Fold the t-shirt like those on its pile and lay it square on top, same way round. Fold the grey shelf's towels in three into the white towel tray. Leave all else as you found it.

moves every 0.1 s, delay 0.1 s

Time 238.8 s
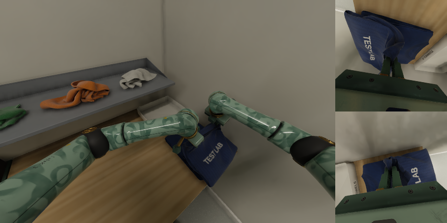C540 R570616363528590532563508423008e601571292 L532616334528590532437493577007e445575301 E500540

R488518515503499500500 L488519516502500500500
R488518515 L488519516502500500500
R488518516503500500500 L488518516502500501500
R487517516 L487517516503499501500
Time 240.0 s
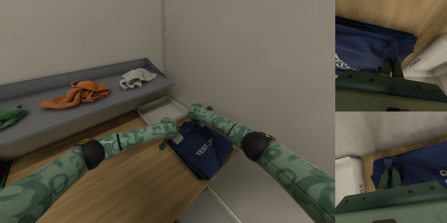C540 R553641386526587542565517426008e571577300 L515641356526587542436483575007e439583296 E500540

R492508510 L492509509
R496505505502499500500 L496504504501500501500
L499501501
R501501500501500501500
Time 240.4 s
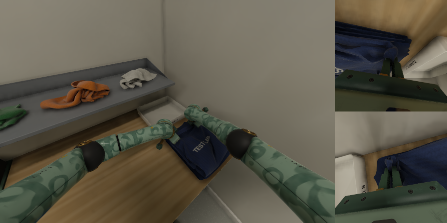C540 R550645390526586545565519426008e560576302 L512645360526586544435482574007e439584296 E500540

hold
hold
R500499500 L499497501
R500496501 L499494501
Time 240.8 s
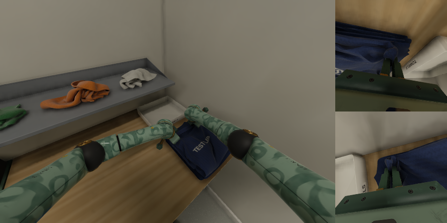C540 R550645390526586545565519426008e561576301 L512645360526586544435481574007e439584296 E500540

R500496501
L500498500
hold
hold
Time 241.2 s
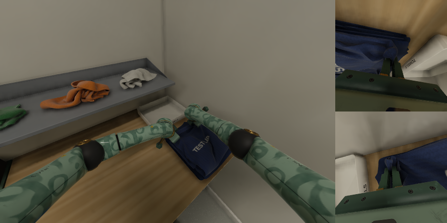C540 R549644390525586545565519426008e562576301 L512644361525586544435481574007e439584296 E500540

hold
R501500500
R503500499 L502500499 B500500502
R505500497500501500500 L504500498500501500500 B501499505
R507500495500502500500 L506499497500502500500 B502498507
R510500494500502500500 L507499497501502500500 B502498510
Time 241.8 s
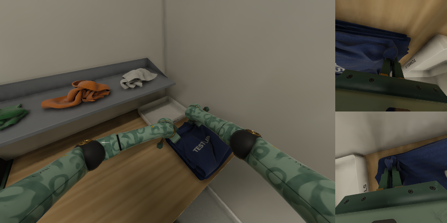C540 R551644390526586545564520426008e564576301 L513644360526586544436481574007e440584296 E500540

R513501493500502500500 L510500497501502500500 B502498512
R515500492500503500500 L511500495500503500500 B503497515
R517500490500503500500 L513499494500504500500 B504497517
R518500489500504500500 L514499494500504500500 B504497519
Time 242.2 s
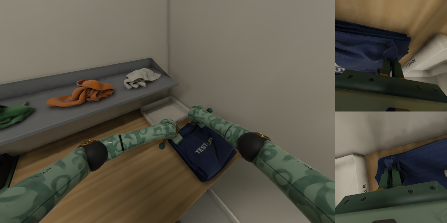C540 R556644387527586544562519424008e571578300 L517644359528586543439481577007e442584296 E500540

R519500488500504500500 L515500493500504500500 B504496520
R520500487500504500500 L516500492500504500500 B504496521
R522500485500504500500 L517499491500504500500 B505496522
R522500485500505500500 L517499491501504500500 B505496523
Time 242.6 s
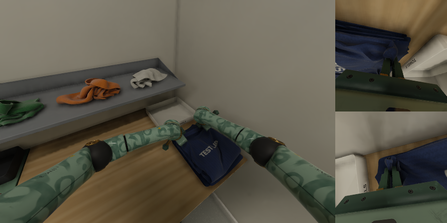C540 R564644382530586542557519420008e581580297 L523644356530586541443481580007e446584296 E500540

R521500485500505500500 L516500491501505501500 B505496524
R521500484500505500500 L517500491500505500500 B505496524
R521500483500504500500e523499490 L517499490500504500500 B505495523
R520501483500504500500 L516499490500504500500 B504495522
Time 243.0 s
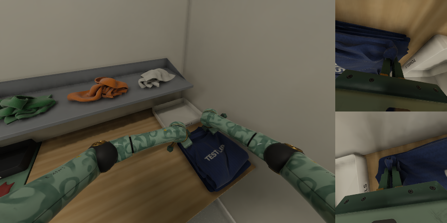C540 R573643375533586540551519416008e591582292 L531644352533586539449481584007e451584295 E500540

R519500484500504500500 L515499491500504500500 B504496521
R518500485500504500500 L514499491500504500500e508497500 B504497520
R516500486500504499500 L512499491501504500500 B504497519
R514500487500504500500 L511500492500503500500 B504497517
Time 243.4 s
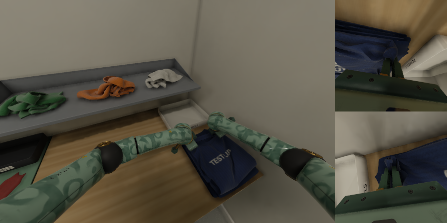C540 R581643369535586538546520413008e599581288 L537644348535586537454481587007e455584295 E500540

R512500489500503500500 L510500493500503500500 B503497515
R511500490500502500500 L508499494 B502497513
R508500492500502500500 L506499495500502500500 B502498510
R506500494 L505499496 B502499507
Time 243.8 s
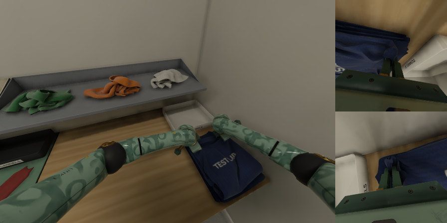C540 R586644363537586536542519411008e604581284 L542644345537586536458481589007e458583294 E500540

R504500497 L503500498500501500500 B501499505
hold
hold
hold
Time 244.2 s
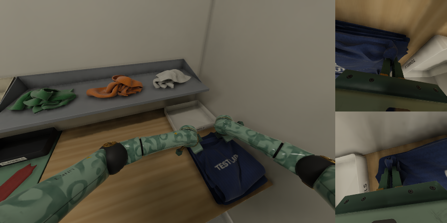C540 R588644362537586535541519411008e606581282 L544644344538586535460482590007e459583294 E500540

R500500500
hold
hold
L500499500500500500500
hold
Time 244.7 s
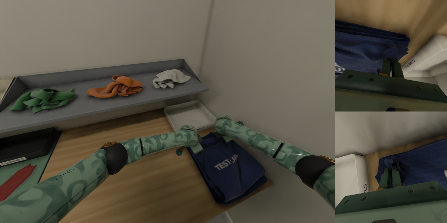C540 R588644362537586535541519411008e606581283 L543644344538586535460481590007e459583294 E500540

hold
hold
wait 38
R500499500497501499500 L499500500497501500500
R500499500493502498500 L499500500493502499500
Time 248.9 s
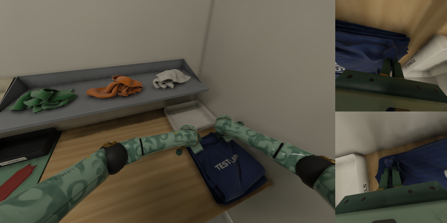C540 R588644362537586535541519411008e606581283 L544644344538586534460482590007e459583294 E500540

R499500501490503498500 L499499501490503498500
R499500501488503497500 L500499501489503497500
R500499501487503497500 L500498501488503497500
R500499501488504497500 L500498500488503497500
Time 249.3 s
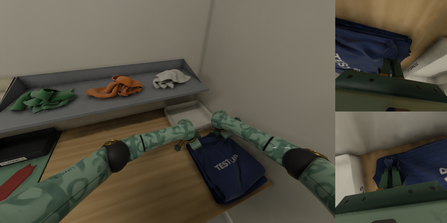C540 R588644362542589520538503407008e600581288 L543644345542589519463497593007e461582295 E500540

R500499500490503497500 L500498500490503498500
R500499500493502498500 L500498500493502498500
R500498500
L500499499499500500500
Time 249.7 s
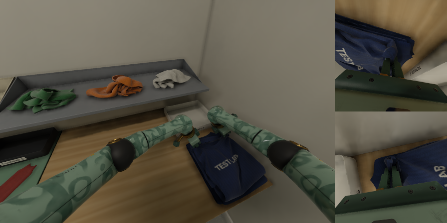C540 R588643362545589506534489406008e591579293 L543643345545589506467511594007e465579295 E500540

hold
hold
hold
hold
R500499500500500500536 L499499501500500500537
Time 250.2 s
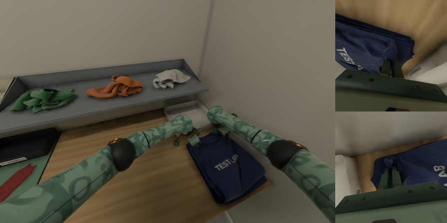C540 R588643362545589506534490406008e591579294 L543643345545589506466511594007e466579295 E500540

R499499501 L499498502
R498498503 L499498502
R499497503 L499498502
R499497503 L499497503
